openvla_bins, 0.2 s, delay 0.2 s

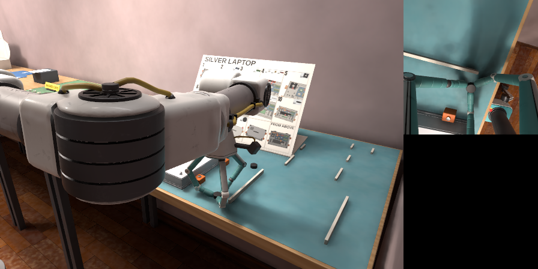R 39 174 722, 0 92 39, -78 24 -57, 16, tips 0 -14 166, 12 7 167, -13 7 167. Base. Camera 418, -1 -92 -39

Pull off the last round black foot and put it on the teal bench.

127 126 127 128 128 128 36 128 125 128 132 131 128 124 130 128 128 128 128
